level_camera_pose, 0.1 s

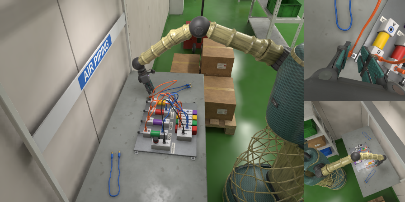R -48 1004 1329, 34 94 -7, 8 -10 -99, 30. Base. Camera 1078, -3 64 77, 100 4 0
R488751582534594493508490401030 B500500500

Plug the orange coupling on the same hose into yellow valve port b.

R488754583533594495493497400030
